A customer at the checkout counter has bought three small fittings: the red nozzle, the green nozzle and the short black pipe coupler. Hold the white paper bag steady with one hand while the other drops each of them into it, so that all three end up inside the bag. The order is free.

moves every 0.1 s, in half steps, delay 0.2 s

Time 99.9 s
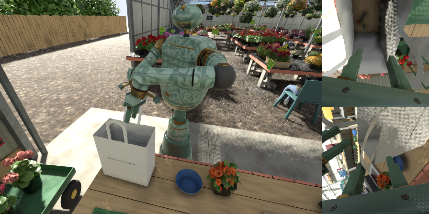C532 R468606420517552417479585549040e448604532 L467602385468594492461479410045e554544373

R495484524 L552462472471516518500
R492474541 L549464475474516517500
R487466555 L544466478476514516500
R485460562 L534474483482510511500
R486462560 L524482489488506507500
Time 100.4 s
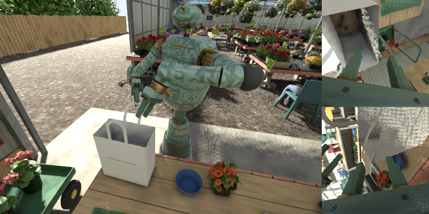C532 R467603425517552417479585549040e446603536 L480592378450583475455451426045e578544372

R488470546 L511490493493504504500
R493480531
R495488515 L500500500
hold
hold
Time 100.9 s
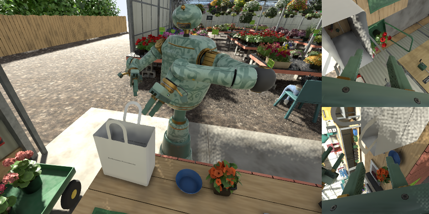C532 R464594438517552417479585549040e441599547 L486588375443576470454440434045e587546374

R502500501
hold
hold
hold
hold
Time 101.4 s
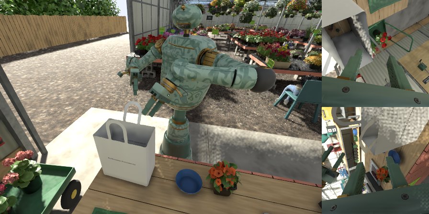C532 R464594439517552417479585549040e441599547 L486588375443577470454440434045e587546374

hold
hold
hold
hold
hold
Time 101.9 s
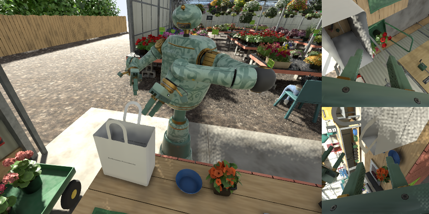C532 R464594439517552417479585549040e441599547 L486588375443577470454440434045e587546374

done
